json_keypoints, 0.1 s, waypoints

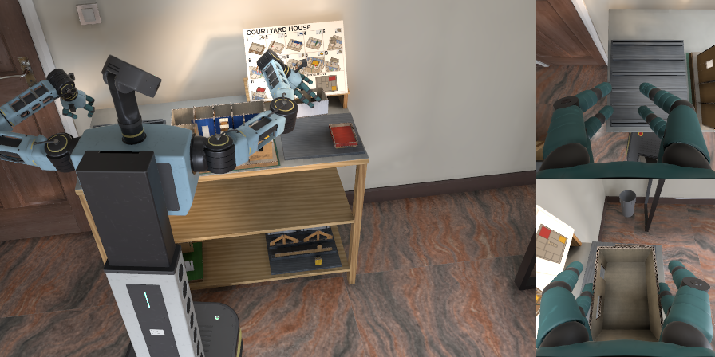R 622 -496 228, 17 -68 -71, -97 -24 -1, 112, tips 19 -64 131, 19 64 131, -19 55 134, -19 -54 134. L 450 338 261, 52 9 -85, 18 -98 0, 35, tips 19 26 131, 19 -26 131, -19 -26 131, -19 26 131. Base. Camera -1133 -498 1307, 76 8 -65, 7 -100 -4
{"right": {"points": [601.3, -413.5, 313.6, 685.8, -480.0, 228.9, 557.8, -511.2, 228.0], "thumb": [18.6, -63.9, 130.8], "index": [18.6, 64.1, 131.2], "middle": [-18.6, 54.9, 134.2], "ring": [-18.6, -54.2, 134.3]}, "left": {"points": [387.6, 327.3, 362.4, 454.9, 311.1, 260.6, 445.2, 365.6, 260.6], "thumb": [18.5, 25.6, 131.1], "index": [18.6, -26.0, 130.8], "middle": [-18.6, -25.8, 130.8], "ring": [-18.6, 26.2, 130.7]}, "base": [0.0, 0.0, 0.000]}

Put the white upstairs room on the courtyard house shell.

{"right": {"points": [581.3, -393.6, 328.8, 675.9, -443.0, 243.5, 557.2, -497.7, 243.7], "middle": [-18.6, 46.4, 136.0], "ring": [-18.6, -45.6, 136.0]}, "left": {"points": [387.3, 326.4, 363.0, 454.7, 309.8, 261.1, 444.8, 365.3, 261.1], "thumb": [18.5, 26.2, 131.1], "index": [18.6, -27.2, 130.3], "middle": [-18.6, -27.0, 130.3], "ring": [-18.6, 26.4, 130.7]}, "base": [0.1, 0.1, 0.000]}
